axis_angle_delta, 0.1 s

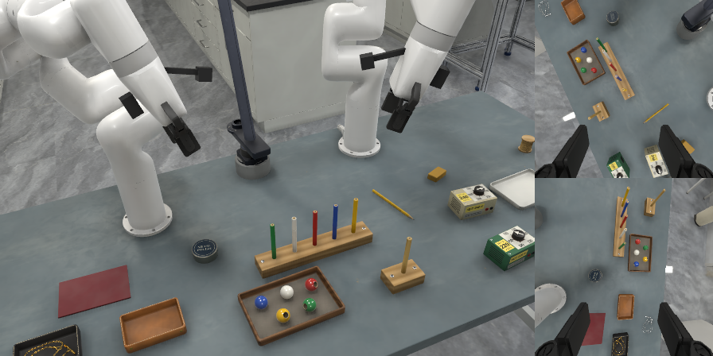R 295 -257 1202, 25 29 -93, 97 -3 25, 83. L 391 146 1177, -9 -34 -94, -84 54 -12, 85. Camera 1015 -427 1653, -72 33 -61, 45 89 -5

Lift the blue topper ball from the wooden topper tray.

right position: 2.4 0.0 -3.1; rotation: 0.96 0.26 -0.09 5.6; gripper: 6.4
left position: 0.9 -1.1 -0.4; rotation: -0.87 0.26 -0.41 6.1; gripper: 6.3
